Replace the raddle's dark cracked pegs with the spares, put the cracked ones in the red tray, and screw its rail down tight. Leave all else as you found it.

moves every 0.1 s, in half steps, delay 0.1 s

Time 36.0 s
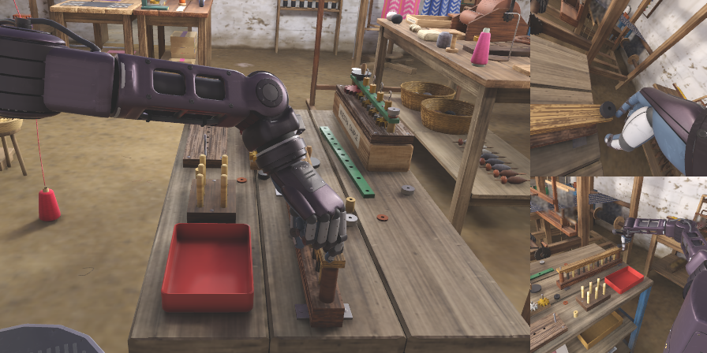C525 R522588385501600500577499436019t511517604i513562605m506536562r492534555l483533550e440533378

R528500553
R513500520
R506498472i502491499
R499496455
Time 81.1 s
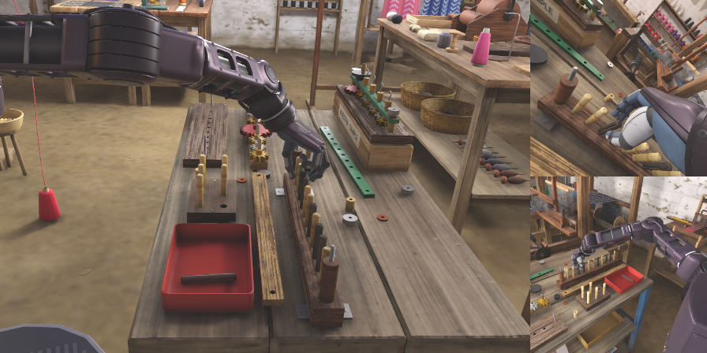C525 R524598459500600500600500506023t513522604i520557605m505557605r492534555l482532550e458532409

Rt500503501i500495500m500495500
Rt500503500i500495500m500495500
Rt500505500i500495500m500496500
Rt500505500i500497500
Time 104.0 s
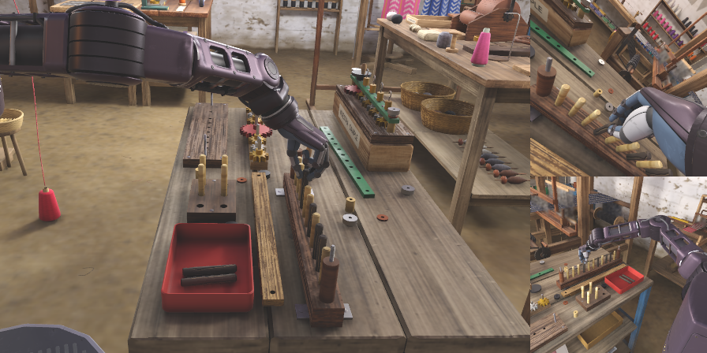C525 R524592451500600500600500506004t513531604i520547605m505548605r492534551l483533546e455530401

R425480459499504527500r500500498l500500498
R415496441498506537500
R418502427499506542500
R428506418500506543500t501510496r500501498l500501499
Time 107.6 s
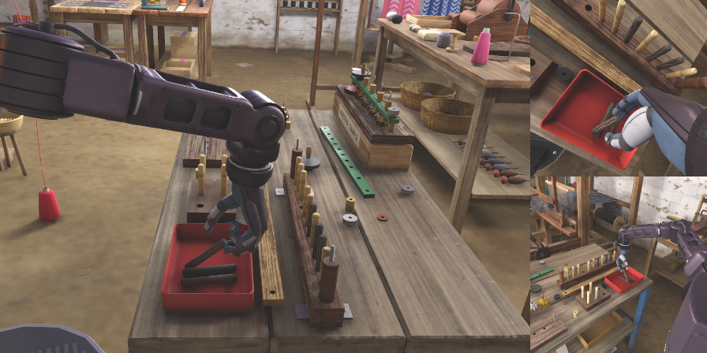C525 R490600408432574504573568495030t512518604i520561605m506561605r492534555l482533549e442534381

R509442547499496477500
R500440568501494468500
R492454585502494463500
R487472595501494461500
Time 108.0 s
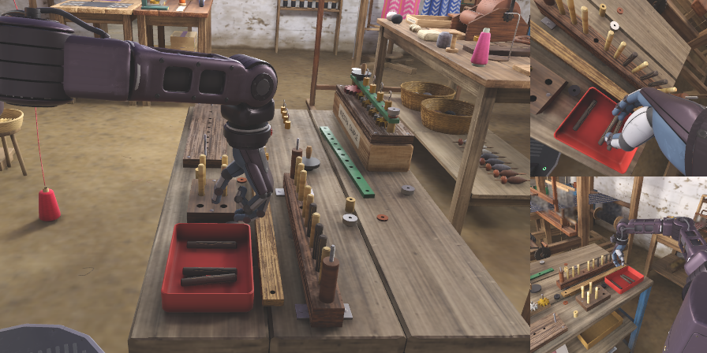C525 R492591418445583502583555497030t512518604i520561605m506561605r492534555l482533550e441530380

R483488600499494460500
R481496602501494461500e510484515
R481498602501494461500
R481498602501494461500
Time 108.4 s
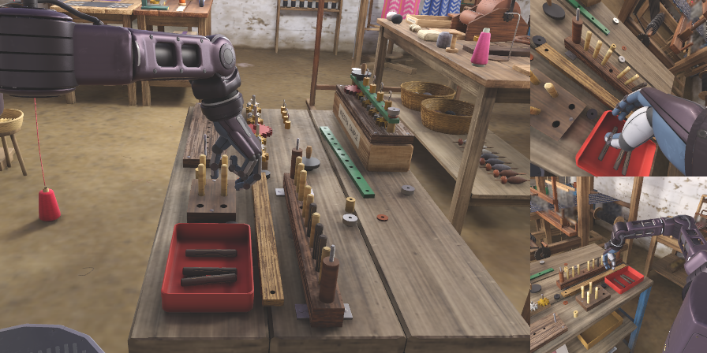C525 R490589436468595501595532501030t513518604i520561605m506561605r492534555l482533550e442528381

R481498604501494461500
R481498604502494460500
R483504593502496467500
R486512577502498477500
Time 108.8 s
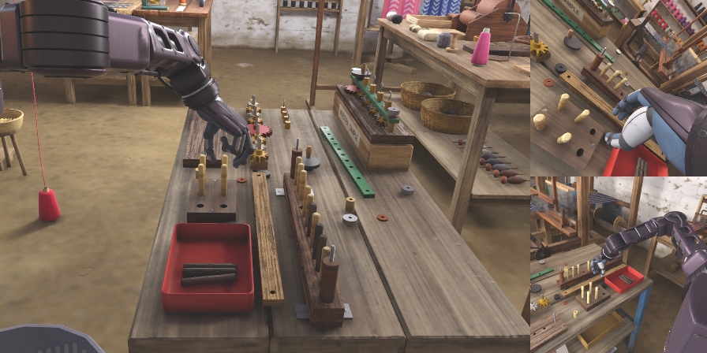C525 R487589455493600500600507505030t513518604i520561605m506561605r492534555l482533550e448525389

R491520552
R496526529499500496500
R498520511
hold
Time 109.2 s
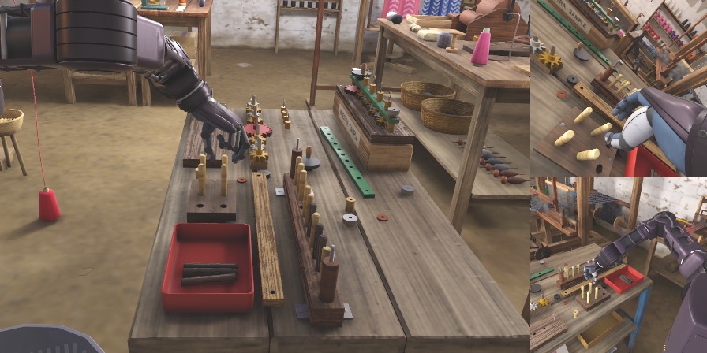C525 R486593464500600500600500505030t513518604i520561605m506561605r492534555l482533550e453526398

hold
hold
R498512501t500504500i500495500m500495500
R500524500
R500530500i500495500m500495500
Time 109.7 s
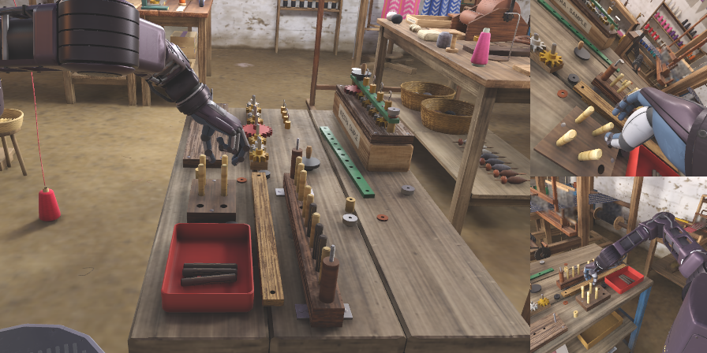C525 R486594464500600500600500505028t513519604i520560605m506560605r492534555l482533550e454527399

R498524501t500503500i500495500m500495500
R497514502t500503500i500495500m500495500
Ri500495500m500495500
Rt500503500i500495500m500495500
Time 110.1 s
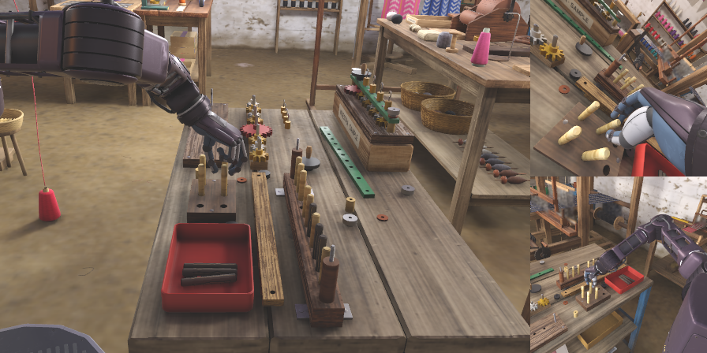C525 R486599464500600500600500505017t513523604i520553605m506553605r492534555l482533550e454530400

Rt500503500
Rt500503500
Rt500503500
Rt500504500
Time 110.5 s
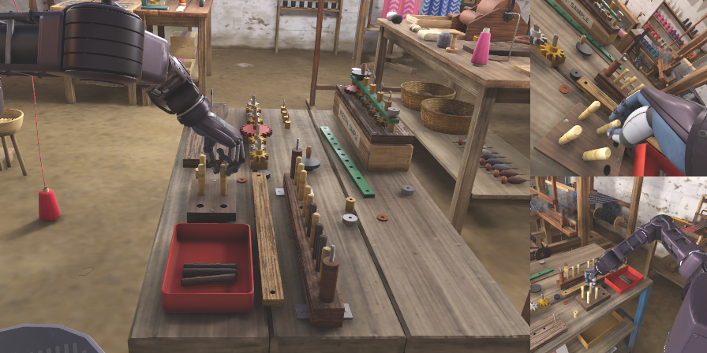C525 R486599464500600500600500505009t513526604i520548606m506548605r492534555l482533550e454530400

R498496501
R498484501t500502499i499497499m500498499
R501470502t500506498i499495498m499496498r500500498l500500498
R514456503t501510496i498493497m499494497e494474494
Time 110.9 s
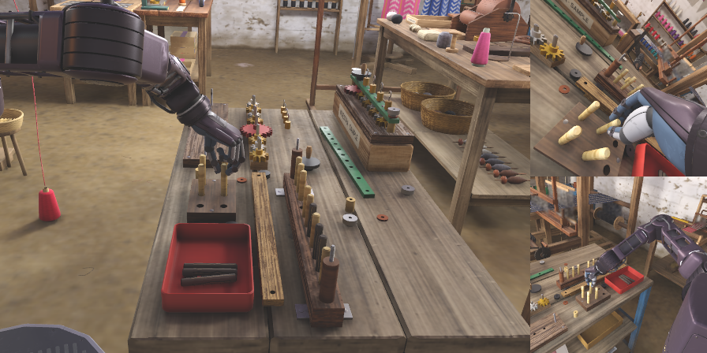C525 R486598464500600500600500505007t513529604i520548606m506548605r492534555l482533550e454529400

R532450501i499494498r500500497e493470497
R560456489l500500498
R582470472r500500498
R595484456r500500498l501500498
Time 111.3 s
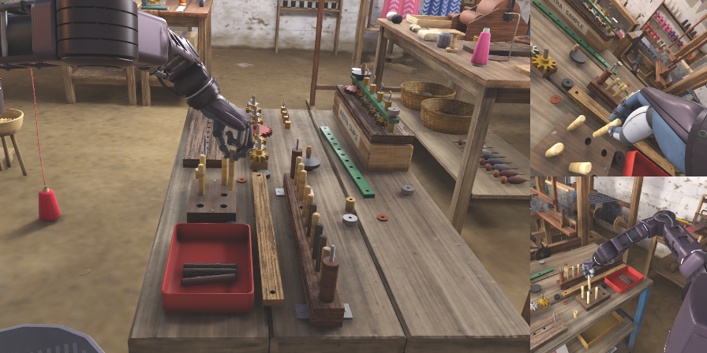C525 R492590464500600500600500505004t513530603i520547605m505546604r492534553l482533548e453525399

R597492447r500500498l501500498
R595498448
R590502454r500500498l500500498
R580504473
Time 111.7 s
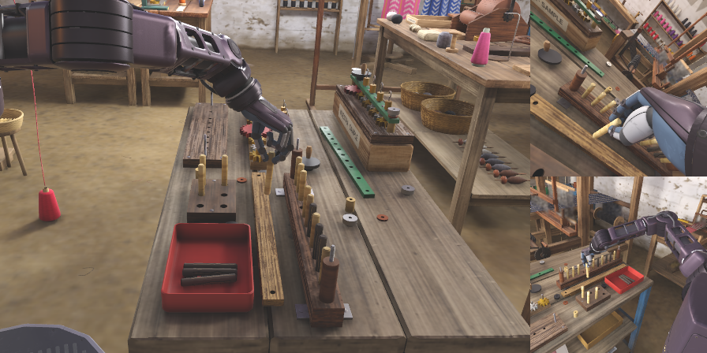C525 R511588455500600500600500505004t513530603i520547605m505546604r492534550l483533546e453526397

R565506490
R542510501i498494498m500496499r499501498l500501499
R519510504
R504508502
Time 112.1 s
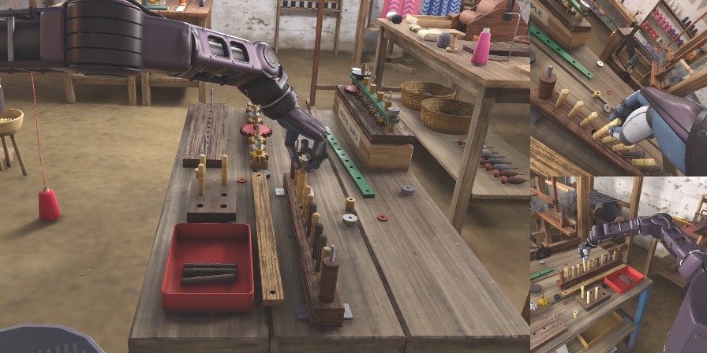C525 R524589451500600500600500505004t513530603i520547605m505546604r492534549l482534544e455528402

hold
R498500501t500509498m500496498r500501499l500501499
hold
hold
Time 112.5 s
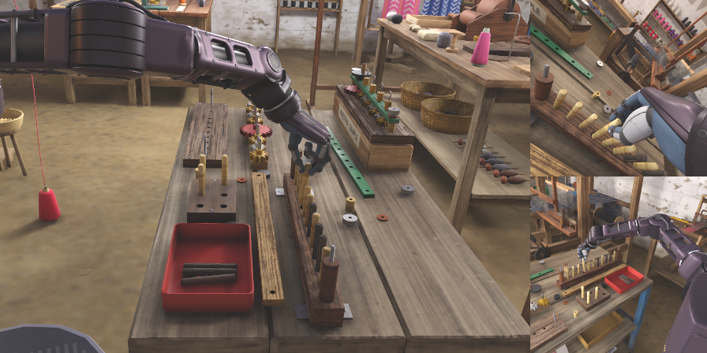C525 R525590451500600500600500505004t513530603i520547605m505546605r491535548l482535543e455529402

Rr500501500l501499501
Rt501509497
hold
Rl501499501
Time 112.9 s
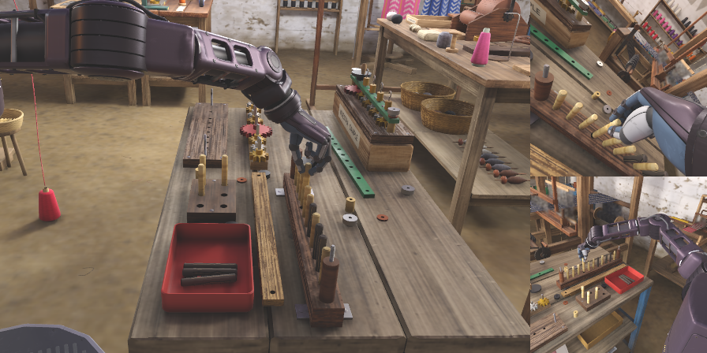C525 R525590451500600500600500505004t512530604i520547605m505546605r492536547l482534543e456529403

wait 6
R498500501
R500502500
R498506501
R498508501
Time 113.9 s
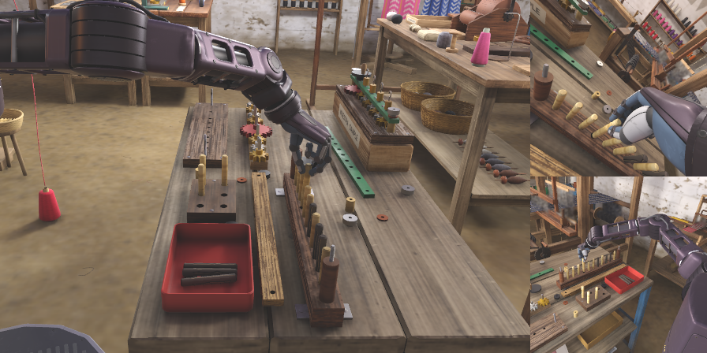C525 R525591451500600500600500505004t512530604i520547605m505546605r492536547l483534544e456529403

R497510502
R498510501
R496510501
R496510501
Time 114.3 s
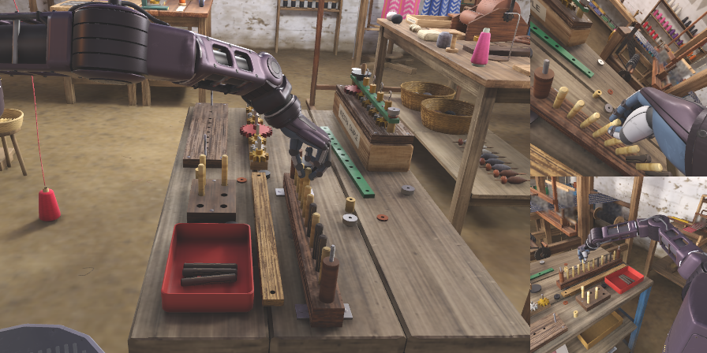C525 R525593451500600500600500505004t512530604i520547605m505546605r492536547l483534544e456530403

R496510501
R496510501e501500502
R496510501e501500502
R496510501
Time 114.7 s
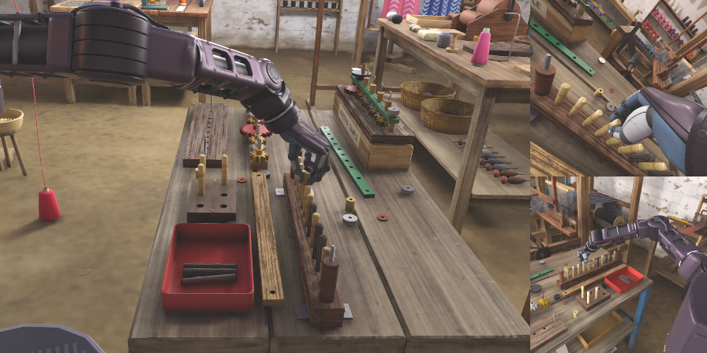C525 R525595451500600500600500505004t512530604i520547605m505546605r492536547l483534544e456531403

R496512501
R496508501
R496504501
hold
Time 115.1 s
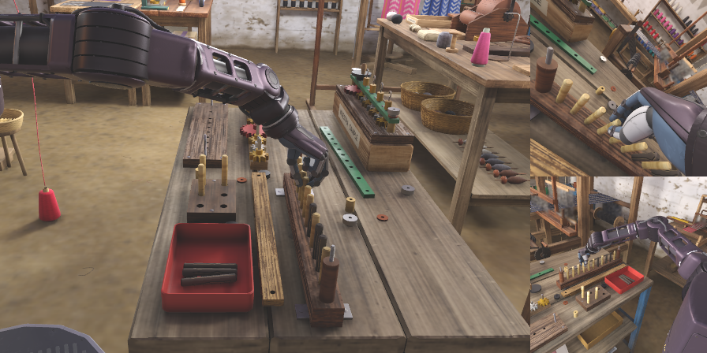C525 R524597451500600500600500505004t513530604i520547605m505546605r492536547l483534544e456531403

hold
hold
Rt500505499i499497499m500498499
Rt500501500i500499500m500499500
Rt500498500i500502500m500502500
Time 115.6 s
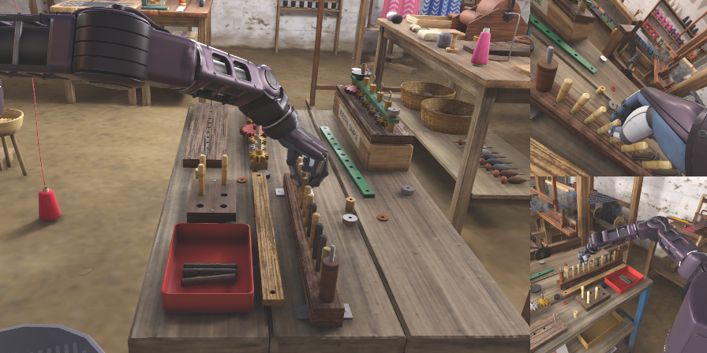C525 R524598451500600500600500505005t512529604i520547605m505546605r492536547l483534544e456531403

Rt500496500i500504500m500505500
Rt500491500i500511500m500511500r500500501l500500501
R498498501i500510500m500511500r500499504
Rt500496500i500507500m500507500r500499503l500500503
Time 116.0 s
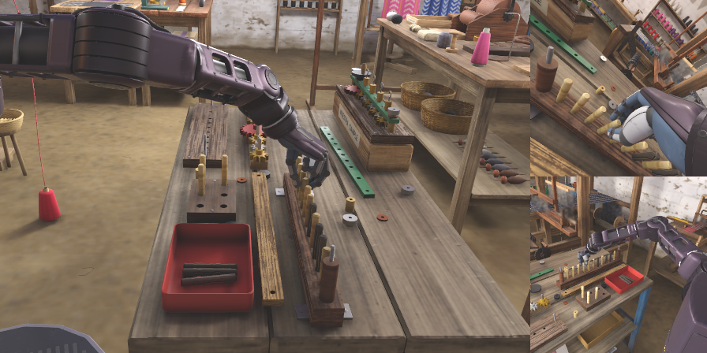C525 R524598451500600500600500505014t512525604i520551605m505551605r492536548l483534544e456531403

Ri500502500m500502500r500497504l500500503
Rr500498503
Rr500499503
Rr500500502l500500501
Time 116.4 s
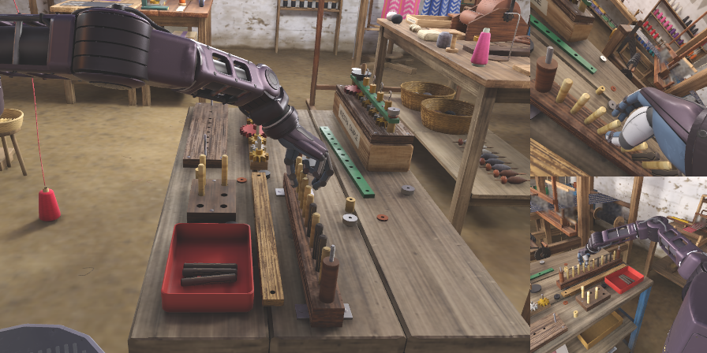C525 R524598451500600500600500505025t512521604i520558606m505558605r492533552l482533548e456531403

Rl500500501
R498498494r500500501l500500501
R499498481l500500501
R499498460r500501501
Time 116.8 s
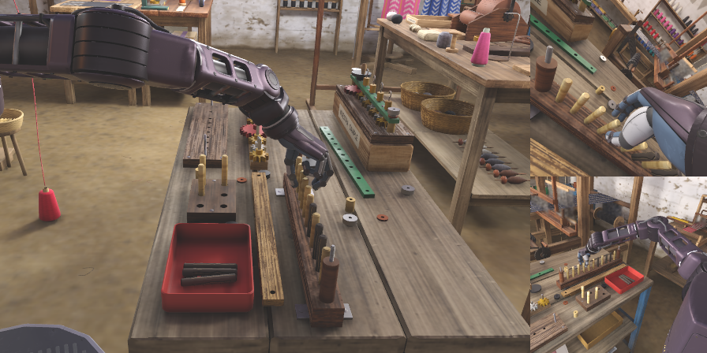C525 R525598450500600500600500505025t512521604i520558606m505558605r492533554l482533549e456531403

R500498435
R500498418
R500498411
R501498422
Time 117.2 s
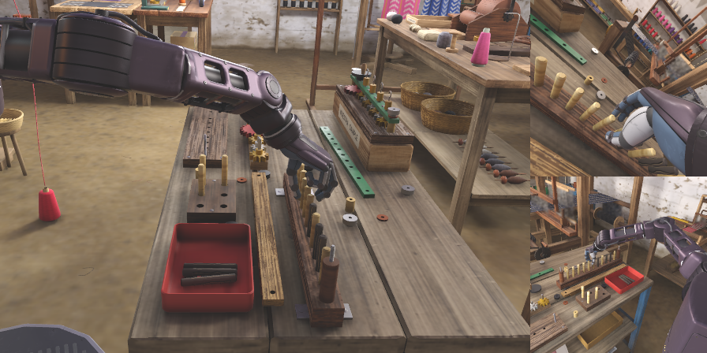C525 R525597438500600500600500505025t512521604i520558606m505558605r492534555l482533549e453532396

R500498440
R501498466
R500498486
hold
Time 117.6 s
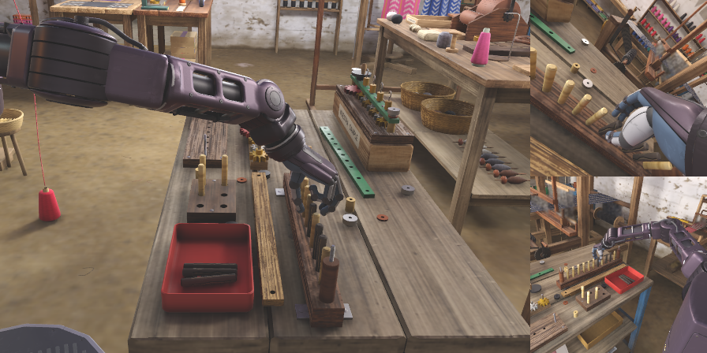C525 R526597428500600500600500505025t512521604i520558606m505558605r492534555l482533549e449533389

hold
Rt500505500i500494500m500496500l500499501
R497498499
Ri500494500m500495500
Rt500504500i500494500m500495500
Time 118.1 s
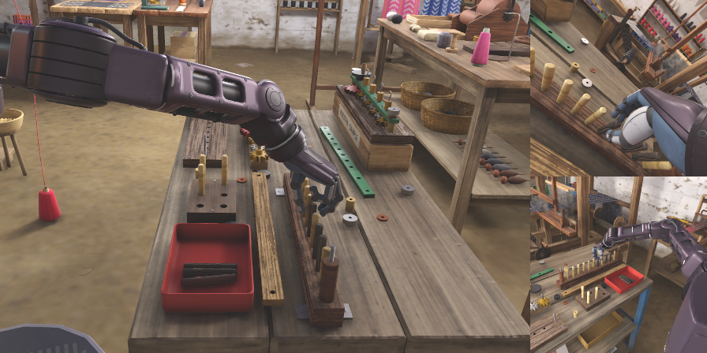C525 R526597427500600500600500505018t512524604i520554606m505555605r492534555l482533550e449533389

Rt500504500i500495500m500495500
Rt500504500m500495500
Rt500501500m501500500
Rt501505499i500496499m500498499l501500499
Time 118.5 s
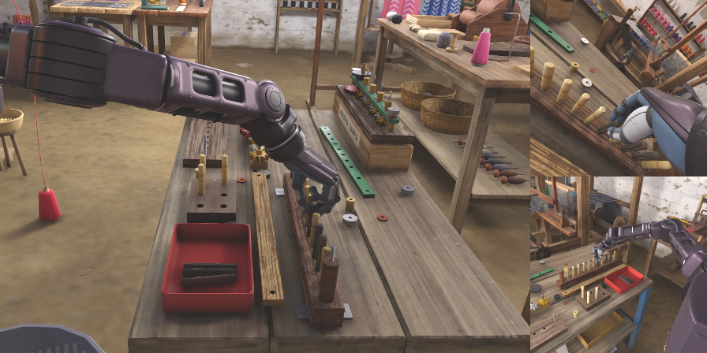C525 R526597427500600500600500505008t513528605i520548606m505550605r492534555l482532550e449533389

Rt501509497i499494498m500496498r500500498l501500498
Rt501510497
Rr500500497l501500498
Rt501509497i499494498m500495498l501500498
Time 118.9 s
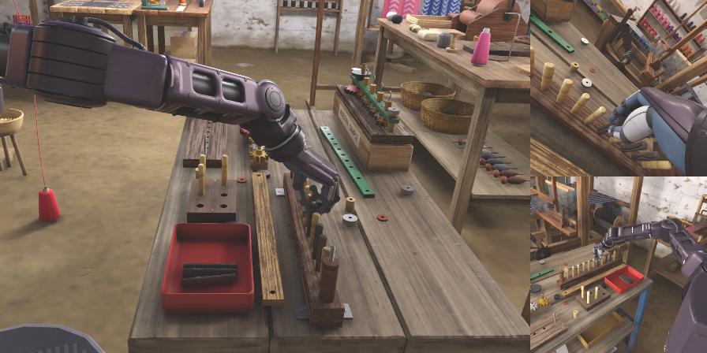C525 R526597427500600500600500505005t513530604i520546605m505549605r492534554l482533549e449533389

Rr500500498
Ri499495498r500500498l500500498
Rr500500498l500500498
hold
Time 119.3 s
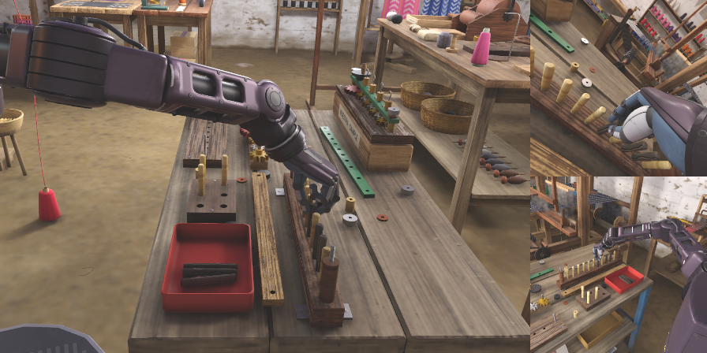C525 R526597427500600500600500505004t513530604i520545605m506549605r492534551l483533546e449533389

Rr500500498l500500498
Rt501507498i499496499m499496499r500500498l500501498
Rl500501499
R498488501r499501499
R498476501l500501500
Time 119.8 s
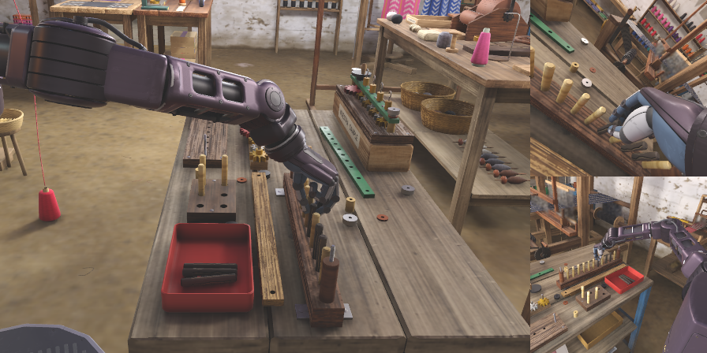C525 R526597427500600500600500505004t513530604i520546605m505548605r492534549l482533544e449533389

R496460501
R490450499501500502500
R468458495500502514500r500501499l500501499e486478486
R445474489500504529500e483482482
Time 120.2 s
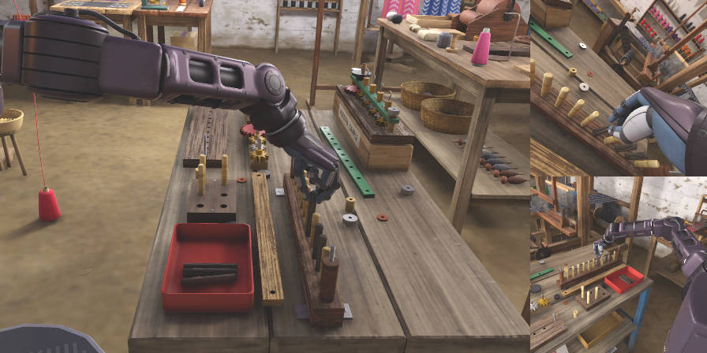C525 R525590427499600500600501505004t513530604i520545605m505548605r491535548l482534544e448531388

R424490483499506539500e481486479
R421498478501506540500e480490477
R421504476501506540500t501509497i499495498m500495498r500501499e484498479
R422508473501506540500t501511496m500495497e484502479
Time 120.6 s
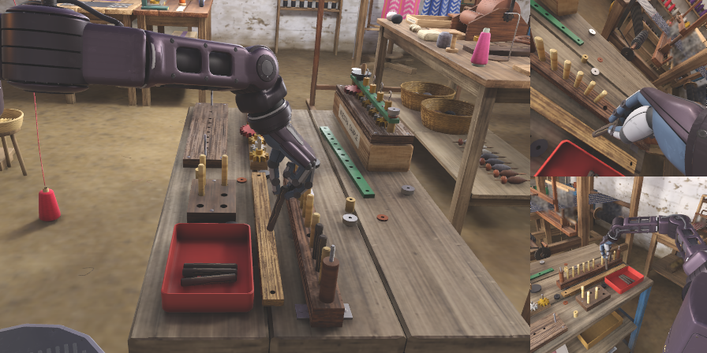C525 R511588423476597501597524502004t513530604i520545605m505548605r491535547l482535543e444528384

R422510470499506542500
R425514466499506542500i499495498m500494497
R430528467499506542500t500510497
R438542472501506540500
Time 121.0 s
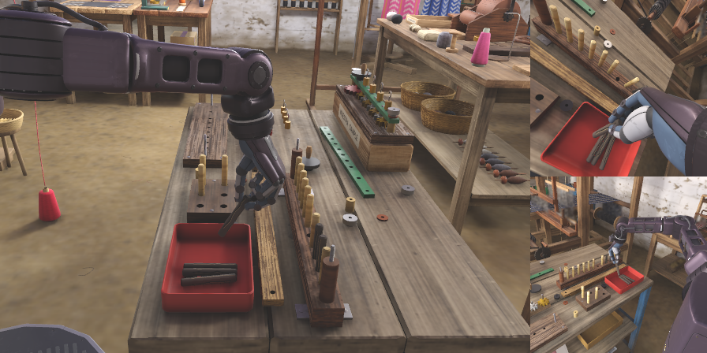C525 R496590417452588502588548498003t513531604i520544605m505549605r492536547l482535543e441529380

R458550480500504536500t500508498i498496499m500494498
R475552488500504529500t500506498i499498499m500495498
R488544496501502519500
R494532499499502510500m500496498r500500501
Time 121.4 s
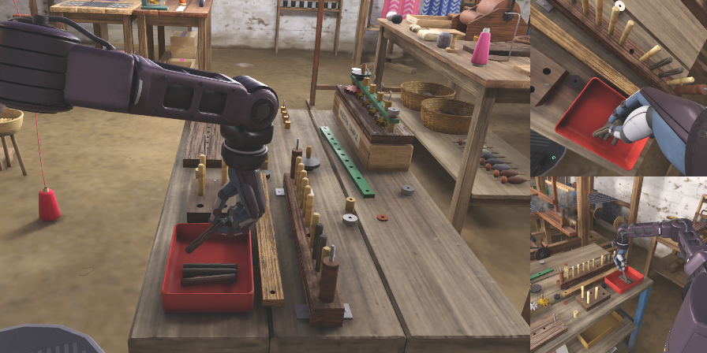C525 R488599414434575504575566496003t512531604i520544605m505549605r492536547l482535543e442532380

R497516502t500506498m500495498l500500501
R498506501
Rt501507498
hold
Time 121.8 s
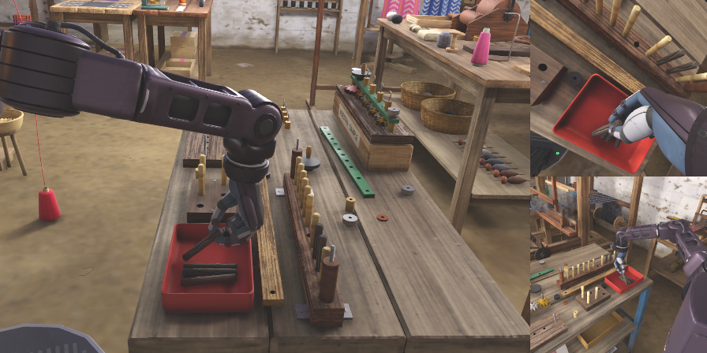C525 R488602414432573504573568495003t512531604i520544605m505549605r492536548l481535543e444534382

R498498501
Rt500503499i499499500m500497499
Rt499500500i500499500m500499500
Rt500498500i500502500m500502500
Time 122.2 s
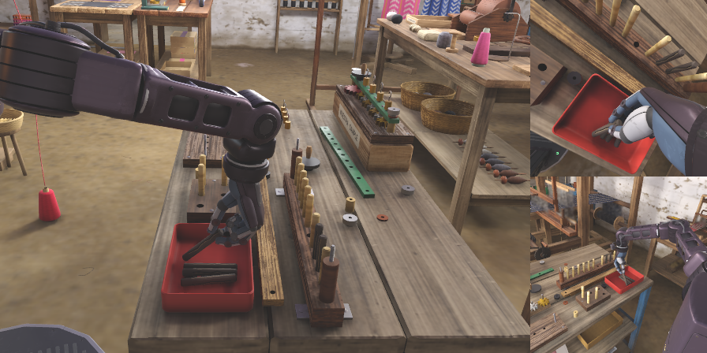C525 R488602414432573504573568495004t512531604i520545605m505549605r492536548l481535544e444534382

Rt500496500i500504500m500504500
Rt500489500i501513500m500511500r500500501l500500501
Rt500488500i500515500m500512499r500498503l500499503
Rt500492500m500507499r500499503l501498504
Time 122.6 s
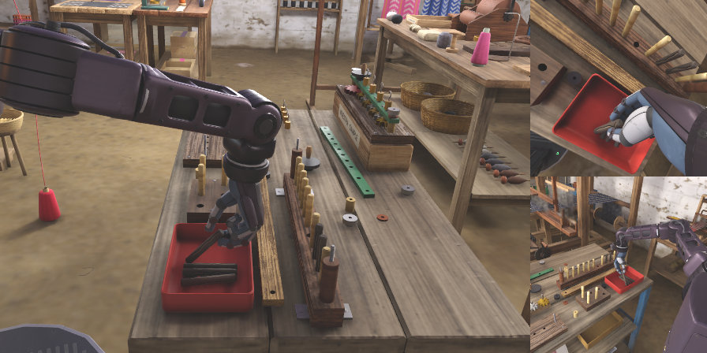C525 R488602414432573504573568495018t512524604i521552605m505556606r492536548l481535544e443534382

Ri499505500m501502500r500498504l501498504
Rr500498503l500500502
Rr500499503l500500501
Rl500500501
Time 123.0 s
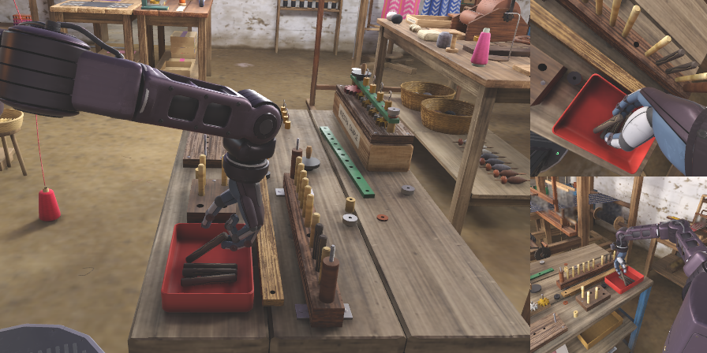C525 R488602414432573504573568495030t512518604i520560605m506561605r492533553l482533548e443534382

Rl501499502
R504494502r500500501l500500501
R512484504r500500501l500500501
R517470511499500496500
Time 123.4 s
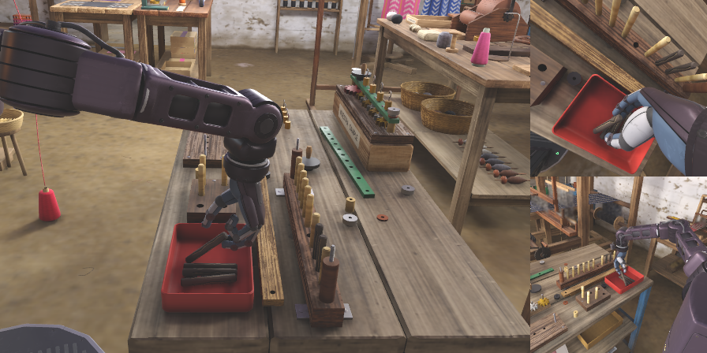C525 R488602414432573504573568495030t512518604i520560605m506561605r492533555l482533550e444533382

R516454523499498488500
R507444539500496478500
R496440558501494468500
R482452574499494462500e483476485
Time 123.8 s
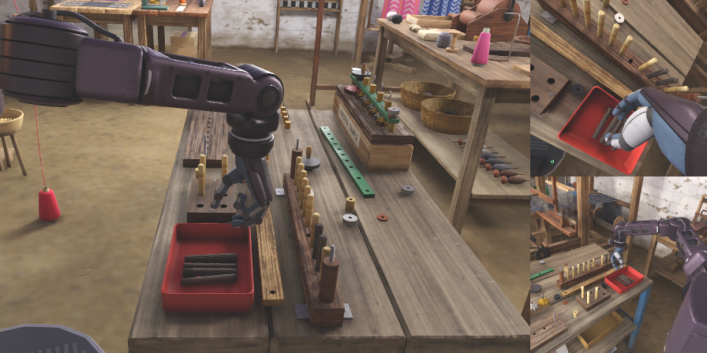C525 R491594418439579503579561496030t512518604i520560605m506561605r492533555l482533550e444531382

R470468585501494461500e485478488
R465484591501494461500e492484496
R460494592501494461500
R460496592501494461500
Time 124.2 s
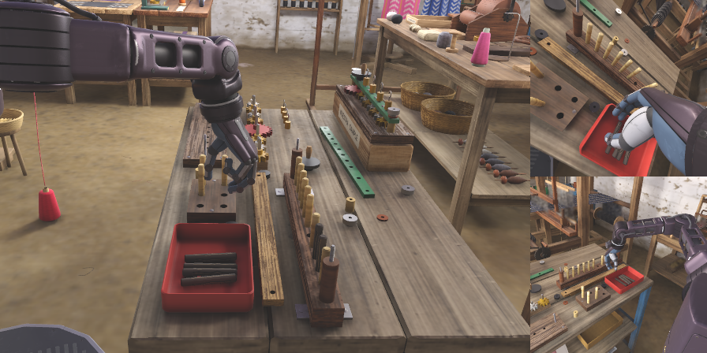C525 R487589434461592501592539500030t512518604i520560605m506561605r492533555l482533550e441527380

R459498590501494461500
R460498592501494461500
R459500590501496461500
R462504583502496467500
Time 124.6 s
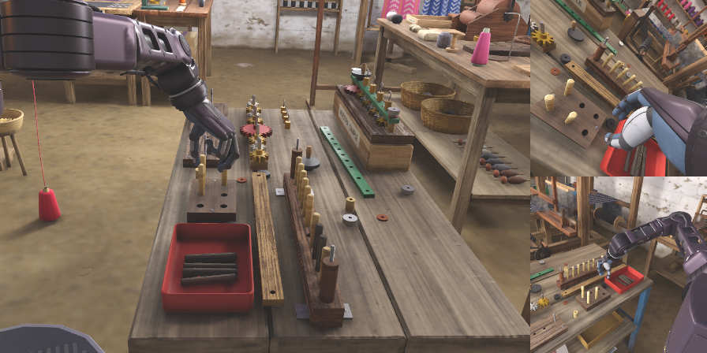C525 R480589451486599499599514504030t512518604i520560605m506561605r492533555l482533550e445525385

R468512572502496477500
R480520549502498489500
R489524527
R494520509
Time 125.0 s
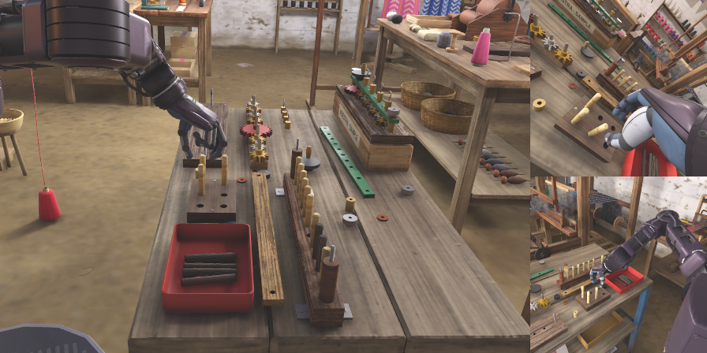C525 R476591463500600500600500506030t512518604i520560605m506561605r492533555l482533550e452525396

R497512502e503500505
hold
hold
hold
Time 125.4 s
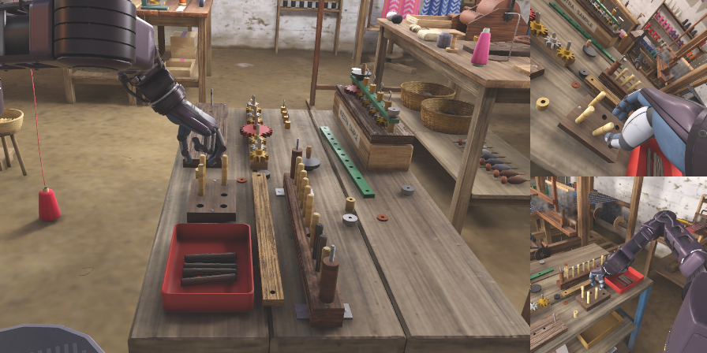C525 R475593464500600501600500506030t512518604i520560605m506561605r492533555l482533550e453525398

hold
hold
R498498501499500498500
R500498500
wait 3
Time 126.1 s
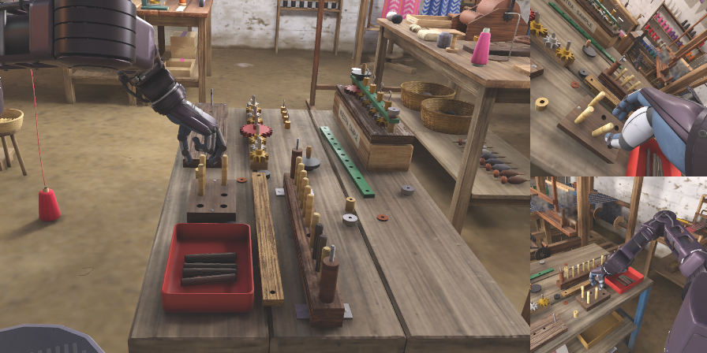C525 R476593463501600500600499506030t512518604i520560605m506561605r492533555l482533550e453525398

R499512503t500504500i500496500m500495500
R499524503
R499528503t500504500i500496500m500494500
R498522501t500504500i500496500m500494500
R498514501i500496500m500494500
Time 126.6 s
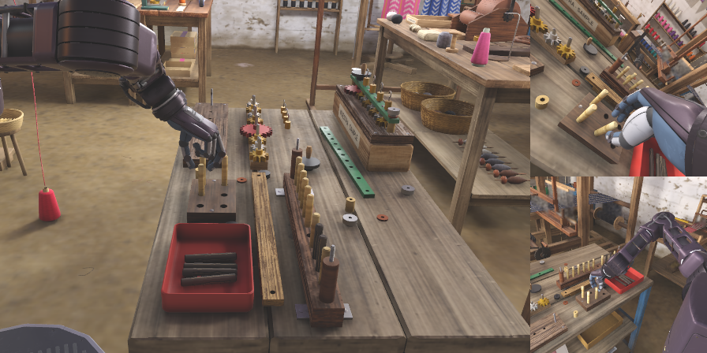C525 R476597464500600500600500506022t512522604i520556605m506556605r492533555l482533550e454527399

Rt500503500i500496500m500494499
R498500501t500503500i500496500
Rt500504500i500496500m500497500
Rt500504500i500496500
